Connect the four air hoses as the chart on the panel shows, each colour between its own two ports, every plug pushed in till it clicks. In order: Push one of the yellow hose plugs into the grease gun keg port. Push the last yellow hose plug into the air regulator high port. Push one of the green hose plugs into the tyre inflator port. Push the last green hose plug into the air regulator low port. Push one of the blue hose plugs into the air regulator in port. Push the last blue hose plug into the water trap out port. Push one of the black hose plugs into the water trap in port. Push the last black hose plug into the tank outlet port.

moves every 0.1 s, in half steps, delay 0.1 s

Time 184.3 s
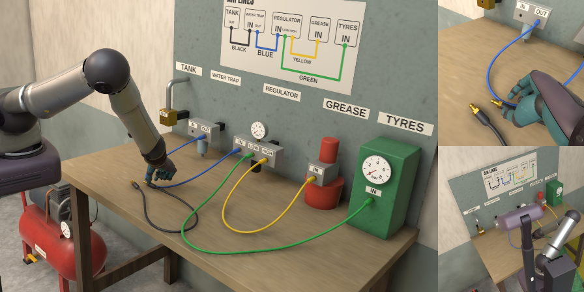C521 R453662582465591524557500582011t515529624i515565625m507544574r490540566l478539559e438550489

R483512496500498500500
R482508489500494500500
R484504483500490500500
R482502481500488500500
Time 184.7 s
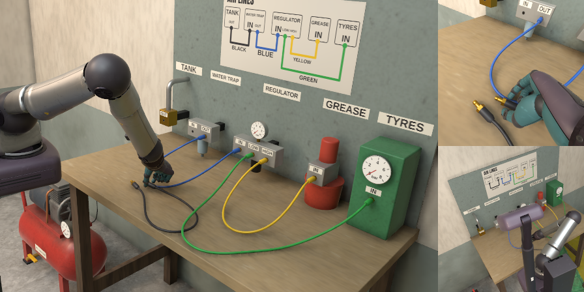C521 R451664581464590524555500584011t515528624i515565625m507544574r490540566l478539559e438553488

R484500482500490500500
R487500486500492500500
hold
hold
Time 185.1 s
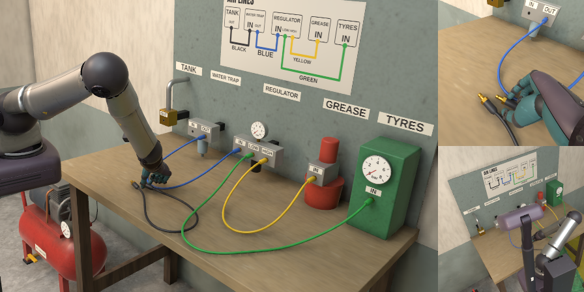C521 R449664579463590522551500586011t515528624i515565625m507544574r490540566l478539559e437552487

hold
hold
hold
R499506504500506500500
